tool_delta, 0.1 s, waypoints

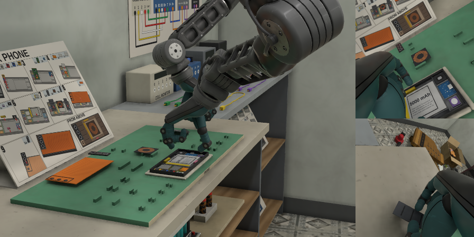R 55 396 1549, -9 99 -11, 97 11 21, 9, tips 17 29 107, 18 63 108, 6 44 65, -10 43 57. L 17 373 1222, 4 99 10, 93 0 -38, 38, tips 15 -10 114, 15 -83 115, 6 -44 74, -10 -40 66. Base. Camera 419, 0 24 97, 100 1 0

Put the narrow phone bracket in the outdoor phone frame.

R497499497500500500491t500502498i500496498m500500500r500500500 L500497500500500503495t500496495i500504493m500500500r500500500 B500500500
